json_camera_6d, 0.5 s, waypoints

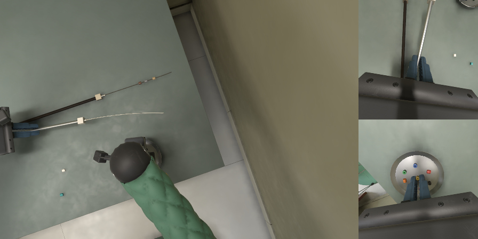R -104 108 893, -1 8 100, -11 -99 8, 7. L -386 27 851, 48 -1 88, 17 98 -8, 7. Camera 1677, 1 -8 -100
{"right": {"position": [-0.104, 0.108, 0.893], "rotation": [-0.994, 0.111, -0.014, -0.112, -0.990, 0.083], "gripper": 0.007}, "left": {"position": [-0.386, 0.027, 0.851], "rotation": [0.860, -0.192, -0.472, 0.175, 0.981, -0.081], "gripper": 0.007}}

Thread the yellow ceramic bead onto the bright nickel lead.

{"right": {"position": [-0.088, 0.090, 0.846], "rotation": [-0.988, 0.064, -0.140, -0.075, -0.994, 0.073], "gripper": 0.004}, "left": {"position": [-0.386, 0.027, 0.851], "rotation": [0.860, -0.192, -0.473, 0.175, 0.981, -0.081], "gripper": 0.000}}
